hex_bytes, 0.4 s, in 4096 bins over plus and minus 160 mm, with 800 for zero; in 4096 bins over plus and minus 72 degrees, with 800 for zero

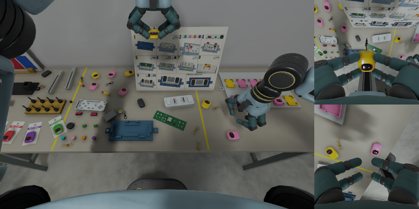R 295 438 235, 0 100 0, 39 0 -92, 17, tips 19 -17 109, 19 17 109, -19 17 109, -19 -16 109. L -9 218 378, 0 100 0, 100 0 0, 22, tips 19 19 109, 19 -20 109, -19 -18 107, -19 19 107. Base. Head 0 56. Camera 1320, 0 83 56, 100 0 0

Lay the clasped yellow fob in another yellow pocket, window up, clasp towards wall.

7E57F67F6800800800D9A8008008008008008008008008008008008007FF7D78007FC800800EE580080080080080080080080080080080080084F715800800800
